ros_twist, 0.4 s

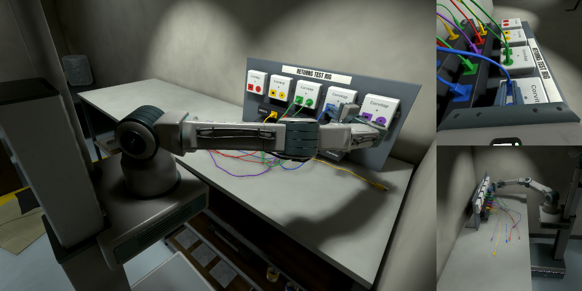R 762 -198 223, 55 84 -1, 1 0 100, 11. Base. Camera -163 -503 551, 60 62 -51, 72 -69 2

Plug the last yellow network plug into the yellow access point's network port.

twist: {linear: {x: -0.007, y: -0.012, z: 0.000}, angular: {x: 0.01, y: -0.01, z: 0.00}}
gripper: {position: 0.033}
cmd_vel: {linear: {x: -0.001, y: 0.000}, angular: {z: -0.001}}
